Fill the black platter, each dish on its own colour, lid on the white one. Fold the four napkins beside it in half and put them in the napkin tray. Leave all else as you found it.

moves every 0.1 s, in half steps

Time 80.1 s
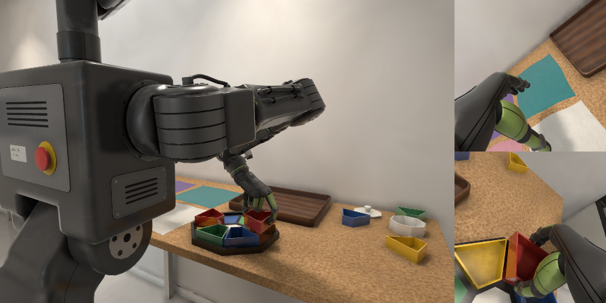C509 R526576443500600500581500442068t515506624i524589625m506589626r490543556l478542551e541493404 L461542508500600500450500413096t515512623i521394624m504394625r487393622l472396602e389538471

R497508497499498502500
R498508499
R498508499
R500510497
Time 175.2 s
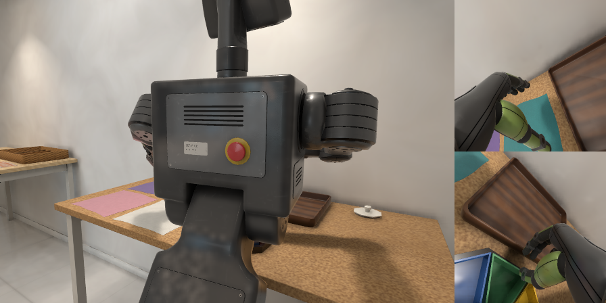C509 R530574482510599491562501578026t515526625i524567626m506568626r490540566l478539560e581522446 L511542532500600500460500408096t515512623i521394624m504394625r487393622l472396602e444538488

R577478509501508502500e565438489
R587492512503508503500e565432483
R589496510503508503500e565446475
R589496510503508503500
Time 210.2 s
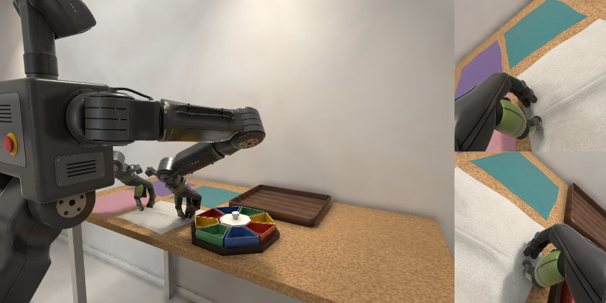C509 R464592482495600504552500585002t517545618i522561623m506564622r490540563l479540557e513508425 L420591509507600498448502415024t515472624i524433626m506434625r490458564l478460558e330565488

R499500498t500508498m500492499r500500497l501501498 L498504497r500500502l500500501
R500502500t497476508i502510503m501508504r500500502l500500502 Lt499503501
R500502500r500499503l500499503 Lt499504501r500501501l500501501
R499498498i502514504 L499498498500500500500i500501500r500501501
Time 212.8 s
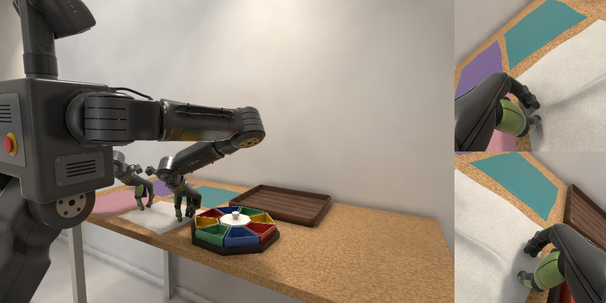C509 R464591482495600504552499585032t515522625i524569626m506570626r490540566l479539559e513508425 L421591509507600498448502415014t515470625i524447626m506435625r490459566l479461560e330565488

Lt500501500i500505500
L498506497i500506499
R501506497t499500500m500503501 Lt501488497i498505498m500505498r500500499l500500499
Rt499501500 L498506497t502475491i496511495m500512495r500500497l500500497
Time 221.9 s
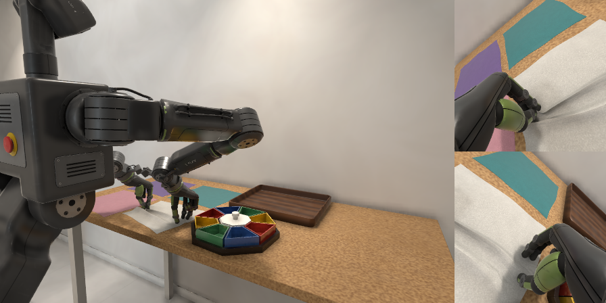C509 R463591480498600502553499585026t515519624i524558626m506562625r490540566l479539559e512509427 L421591509507600498448502415000t514457622i524452625m504447623r490457556l478458551e330565488

R499502498i500493499m500495500
Ri500492499m500495500
R498504497i500492498m500495500
Rt500502500m500499500
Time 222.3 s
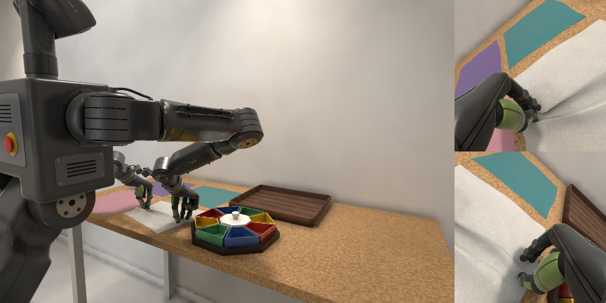C509 R463591480498600503553499585019t515520624i524551626m506558626r490540566l479539559e512509427 L421591508507600498448502415000t514457622i524452625m504447623r490457556l478458551e330565488

Rt501516497i498494497m500493496r500500499l500500499
Rt503530492i496490495m499487493r500500497l501500498
Rt504538486i495487493m499483491l501500497
Ri496487494m499487494r500500497
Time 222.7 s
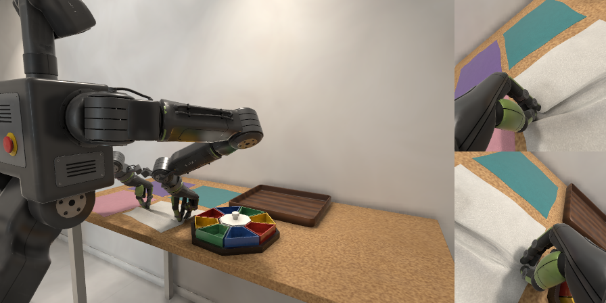C509 R463591480498600503553499585000t515533622i523546623m505550622r491540564l479539557e512509427 L421591508507600498448502415000t514457622i524452625m504447623r490457556l478458551e330565488

Rt504529487i495485493m500488494r500500497l501500497
Rt504530487
Rt504532486i495484492m499488494r499500497l500500498
Rt504533486m498487494r499500497l500500498
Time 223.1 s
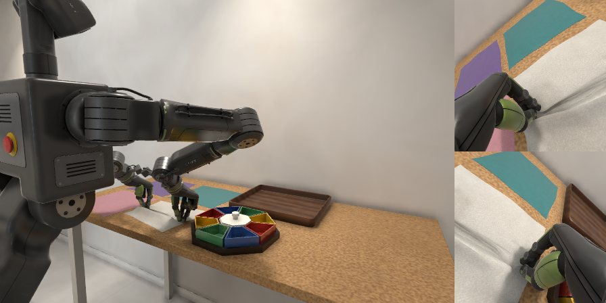C509 R463591480498600503553499585000t516532623i523545624m507547622r490540560l479539554e512509427 L421591508507600498448502415000t514457622i524452625m504447623r490457556l478458551e330565488

Rt504534485m498487494
Rt504535485m498487493r500501498l500501498
Rm498487492r500501498
Rm499487492l500501499
Rt504535484m498486492r500501499l500501499
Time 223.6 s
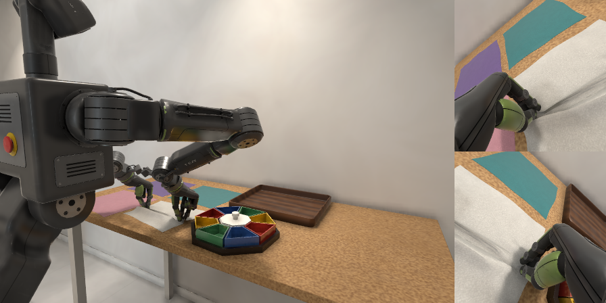C509 R463591480498600503553499585000t515532624i523545624m506545623r490541557l478541551e512508427 L421591508507600498448502415000t514457622i524452625m504447623r490457556l478458551e330565488

hold
R498504497t504536484r500501499l500501499 L497502499
R498500497r500501499 L497498499
R499494498r500502499l500501500 L497492499
R500490500501500502500t504536483m498486491 L497488499
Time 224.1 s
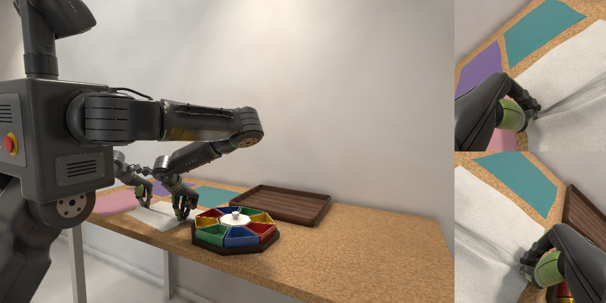C509 R463590480498600502553499585000t515532624i523546624m506543623r490543556l478542551e512508427 L420590509507600497448501415000t513456622i524451625m504447623r490457556l478458551e330565488

R500486500t504537483 L499482498
R500482500 L498480497
R500480500 L498480497
R500482500 L499480498
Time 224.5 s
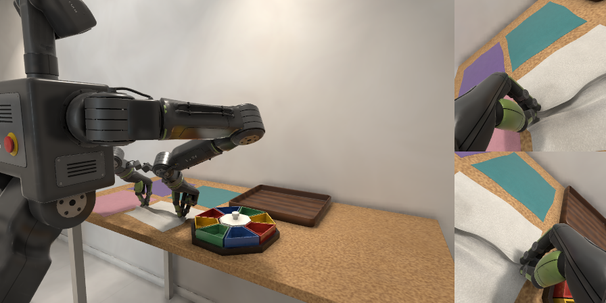C509 R463587480497600503553499585000t515532624i523546624m505542622r490543556l478542551e512506426 L420587508507600498448502415000t513456622i524451625m504447623r490457556l478458551e331564489

R502482499 L499480498
R503482501501500502500 L499482498
R500484500 L499484498
R500486500 L501486497
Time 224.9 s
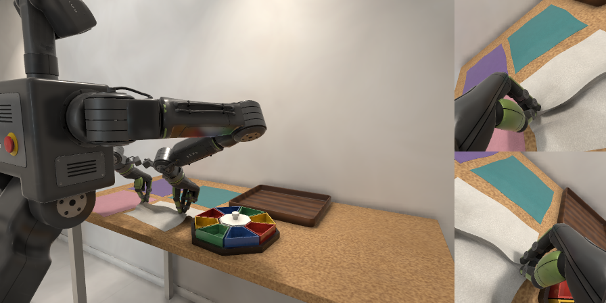C509 R463584481496600503553499585000t515532624i523546624m505542622r490543556l478542551e513504425 L420583508507600498448502415000t513456622i524451625m504447623r490457556l478458551e332564490

R500488500 L501488497
R500492500 L499490498
R499494498 L499494498501500502500
hold
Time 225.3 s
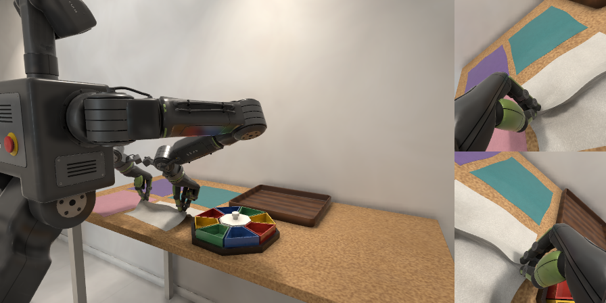C509 R464582481496600503553499585000t515532624i523546624m505542622r490543556l478542551e513503425 L420582508506600498448501415000t513456622i524451625m504447623r490457556l478458551e333564491

R499498498
hold
R499498498 L499496498
R499490498 L497490499
R499480498 L497482499
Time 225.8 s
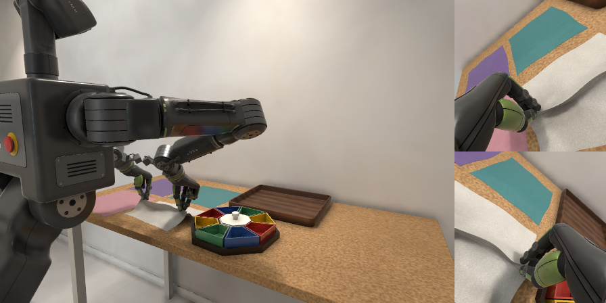C509 R464581481496600503553499585000t515532624i523546624m505542622r490543556l478542551e513502425 L420581508506600498448501415000t513456622i524451625m504447623r490457556l478458551e333563491

R499472498 L499472498
R501466497 L499464498
R502462499 L499460498
R501460497 L499460498
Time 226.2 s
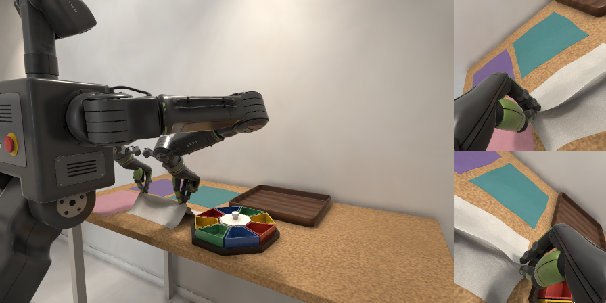C509 R464574481496600503553499585000t515532624i523546624m505542622r490543556l478542551e514498423 L420573508506600498448502415000t513456622i524451625m504447623r490457556l478458551e336562493

R499458498 L499458498
R499458498 L497458499
R499458498 L497458499
R501458497e501468490 L497458499e518484522
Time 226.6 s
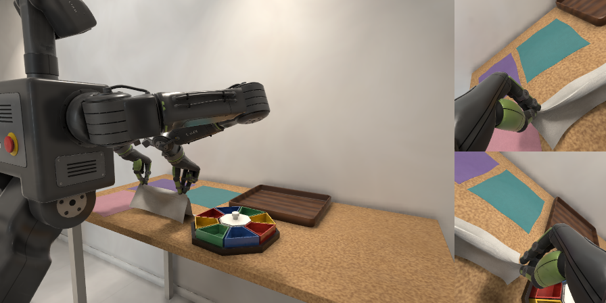C509 R464566481496600503553499585000t515532624i523546624m505542622r490543556l478542551e514493421 L420565508506600498448501415000t513456622i524451625m504447623r490457556l478458551e340560497

R501458497e499468491 L499458498
R500458500e499470491 L499458498
R499462498 L499462498e513478525
R499468498 L499466498e505470532
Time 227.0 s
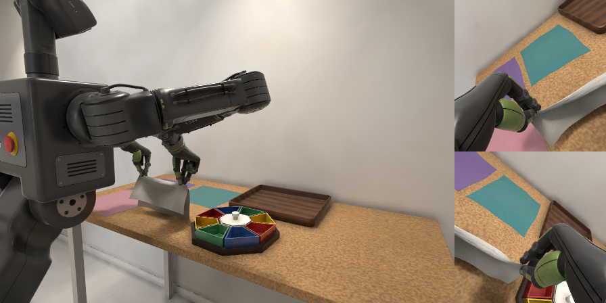C509 R464558481496600504553499585000t515532624i523546624m505542622r490543556l478542551e514486419 L420557508507600498448502415000t513456622i524451625m504447623r490457556l478458551e344556501

R499474498 L497472499e501472528
R499480498500498500500 L497480499e498480520
R501488497 L497490499499500498500e496488509
L499496498
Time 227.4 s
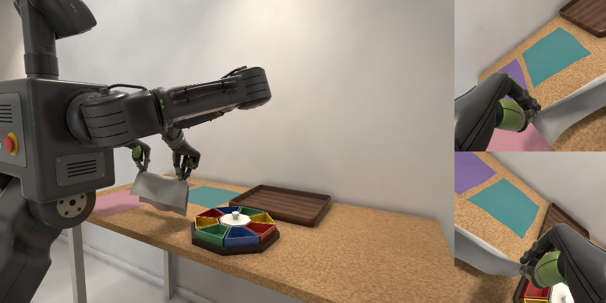C509 R464554481496600503552499585000t515532624i523546624m505542622r490543556l478542551e514484418 L419553508507600497448502415000t513456622i524451625m504447623r490457556l478458551e344551506

R499498498
hold
hold
hold
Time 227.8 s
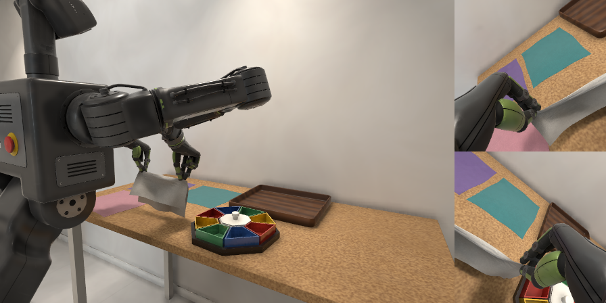C509 R464554481496600503552499585000t515532624i523546624m505542622r490543556l478542551e514484418 L420553508507600497448502415000t513456622i524451625m504447623r490457556l478458551e344551506

hold
hold
hold
hold
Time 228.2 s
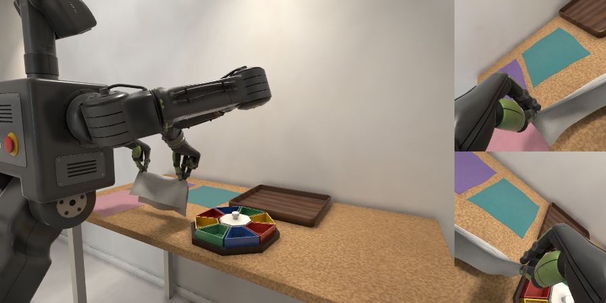C509 R464554481496600503552499585000t515532624i523546624m505542622r490543556l478542551e514484418 L420553508507600497448502415000t513456622i524451625m504447623r490457556l478458551e344551506

hold
hold
hold
hold
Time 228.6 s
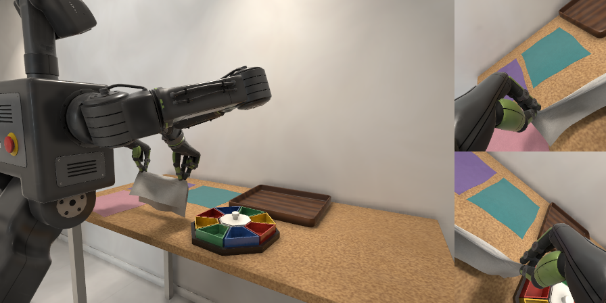C509 R464554481496600503552499585000t515532624i523546624m505542622r490543556l478542551e514484418 L420553508507600497448502415000t513456622i524451625m504447623r490457556l478458551e344551506

hold
hold
hold
hold
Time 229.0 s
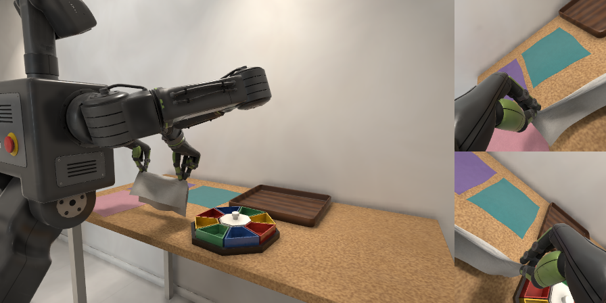C509 R464554481496600503552499585000t515532624i523546624m505542622r490543556l478542551e514484418 L420553508507600497448502415000t513456622i524451625m504447623r490457556l478458551e344551506

hold
R504492507 L503492505e502490508
R509486515 L509486515e503478517
R515482524500502500500 L515482524501500502500e503466524
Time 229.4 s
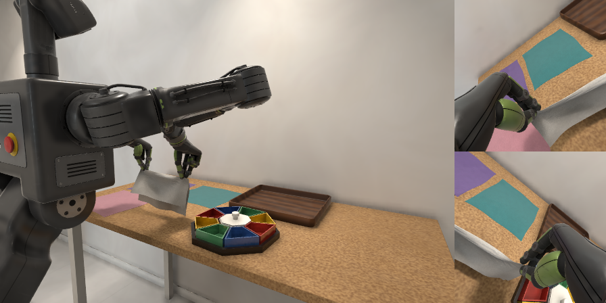C509 R466553483496600503552499585000t515532624i523546624m505542622r490543556l478542551e514483417 L421552510507600497448502415000t513456622i524451625m504447623r490457556l478458551e345549507

R518478529 L518480529e502460527
R520478532502500499500 L521478534e502460527
R522478536 L523480538502500499500e508470521
R523482538502500499500 L523482538
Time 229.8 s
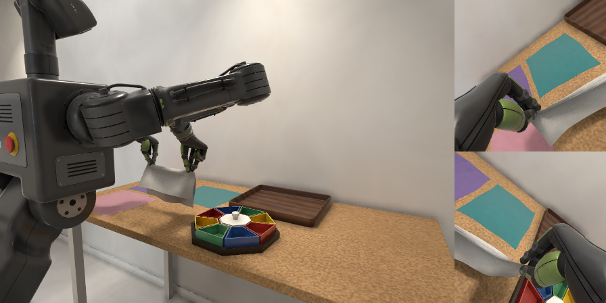C509 R470548491496600504552499585000t515532624i523546624m505542622r490543556l478542551e514482417 L426548518507600498447502415000t513456622i524451625m504447623r490457556l478458551e346541512

R524484539503500498500 L523484538503500498500
R524486539503500498500 L526484538
R524486539503500498500 L525486541503500498500
R523486542503500498500 L525488541503500498500
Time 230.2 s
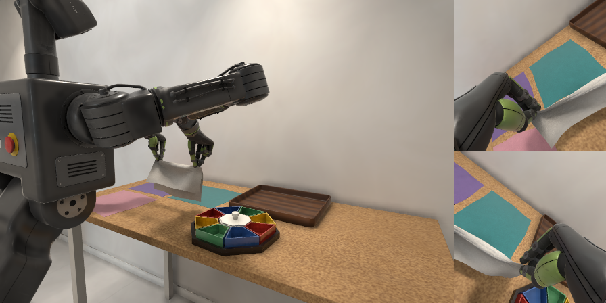C509 R476546500498600506552496585000t515532624i523546624m505542622r490543556l478542551e513481419 L431545527508600500447504415000t513456622i524451625m504447623r490457556l478458551e349538514

R524486539505500497500 L524488539503500498500
R521488534 L522488536503500498500
R518490529503500498500 L519488531503500498500
R515492524 L514492522503500498500
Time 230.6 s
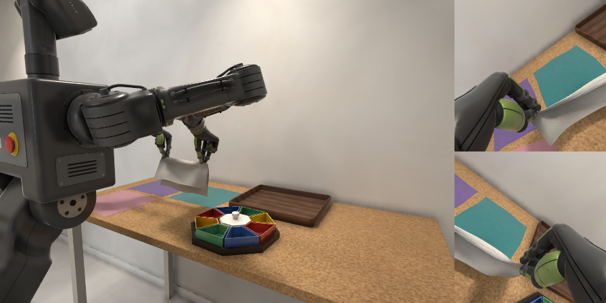C509 R481544508499600508552494585000t515532624i523546624m505542622r490543556l478542551e512482421 L436543535509600501447506415000t513456622i524451625m504447623r490457556l478458551e353536515

R510494517 L511494514
R504496507 L504496507
L501496502
hold
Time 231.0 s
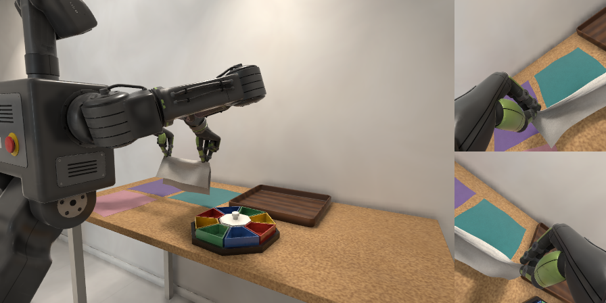C509 R482544510499600508552493585000t515532624i523546624m505542622r490543556l478542551e512482422 L437543537509600502447506415000t513456622i524451625m504447623r490457556l478458551e354536515

R499498498
hold
hold
B500499500
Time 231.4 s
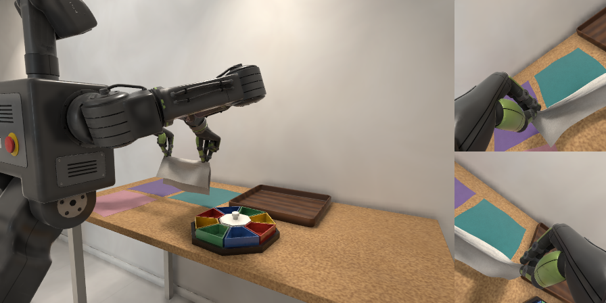C509 R482544510499600508552493585000t515532624i523546624m505542622r490543556l478542551e512482422 L437543537509600502447507415000t513456622i524451625m504447623r490457556l478458551e354536515

B502494500
B506486500
B510476500
B514467500
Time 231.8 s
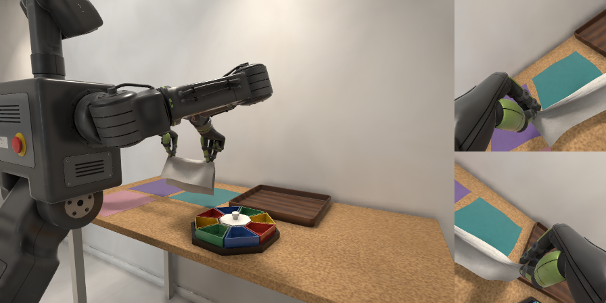C509 R489543509500600508552493585000t515532624i523546624m505542622r490543556l478542551e518482421 L444543536510600502447507415000t513456622i524451625m504447623r490457556l478458551e360536514

B517458500
B520451500
B523445500
B525441500
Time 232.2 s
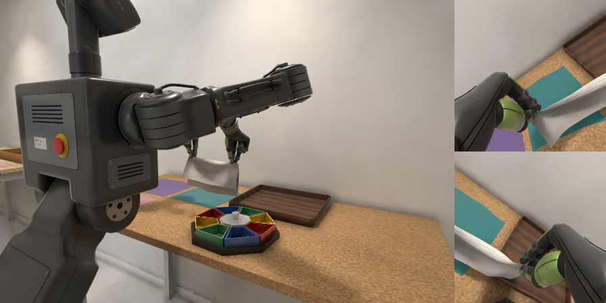C509 R513544505499600508552493585000t515532624i523546624m505542622r490543556l478542551e539482418 L468543532509600502447507415000t513456622i524451625m504447623r490457556l478458551e382536511

B526438500
B525438500
B526437499
B526438499
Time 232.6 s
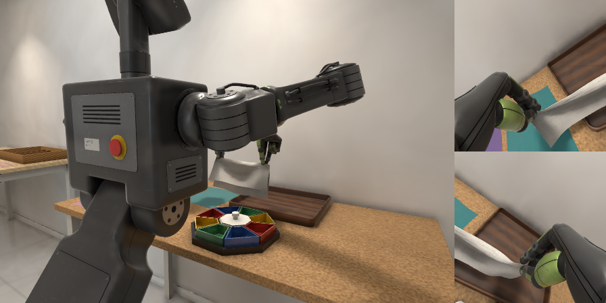C509 R542544500499600508552493585000t515532624i523546624m505542622r490543556l478542551e568482413 L497543527509600502447507415000t513456622i524451625m504447623r490457556l478458551e410536506

B524442500
B522446500
B520452500
B517459500
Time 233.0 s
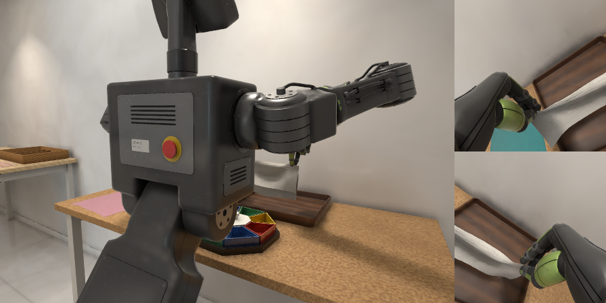C509 R566544496499600508552493585000t515532624i523546624m505542622r490543556l478542551e593482409 L522543523509600502447507415000t513456622i524451625m504447623r490457556l478458551e435536503

B513468500
B509477500
B506486500
L493498500
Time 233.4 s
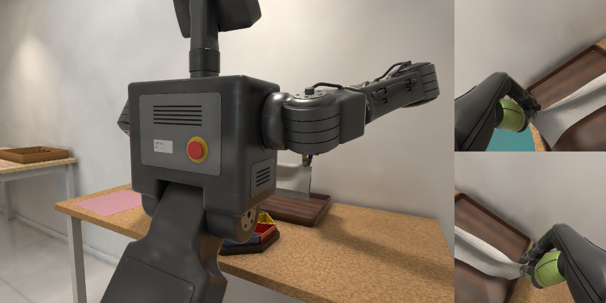C509 R576544494499600509552493585000t515532624i523546624m505542622r490543556l478542551e605482407 L531543522509600502447507415000t513456622i524451625m504447623r490457556l478458551e447536501

hold
hold
hold
hold
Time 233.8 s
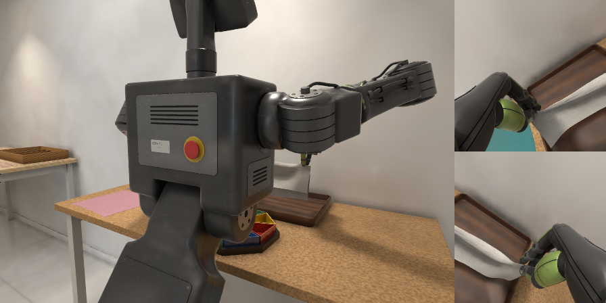C509 R574543495499600508552493585000t515532624i523546624m505542622r490543556l478542551e605482407 L530543522509600502447507415000t513456622i524451625m504447623r490457556l478458551e447536501

hold
hold
hold
hold
hold
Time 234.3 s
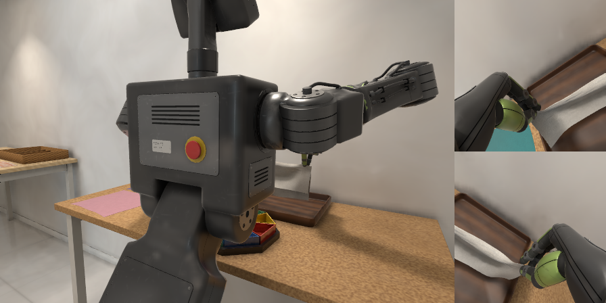C509 R575544495499600508552493585000t515532624i523546624m505542622r490543556l478542551e605482407 L531543522509600502447507415000t513456622i524451625m504447623r490457556l478458551e447536501

hold
hold
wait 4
R496506498 L498508497
R496518498 L496518498
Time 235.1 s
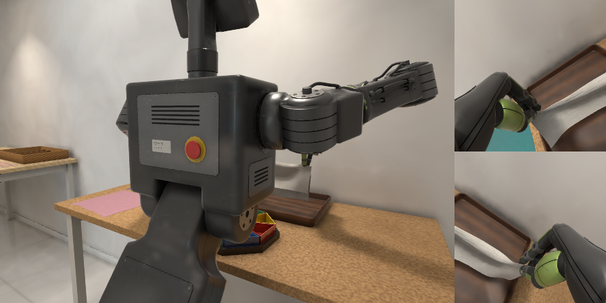C509 R575544495499600508552493585000t515532624i523546624m505542622r490543556l478542551e605482407 L531544522509600502447507415000t513456622i524451625m504447623r490457556l478458551e447536500

R496528498 L496528498
R497534499 L497534499
R496538500503500501500 L497540499
R497540502 L497540502
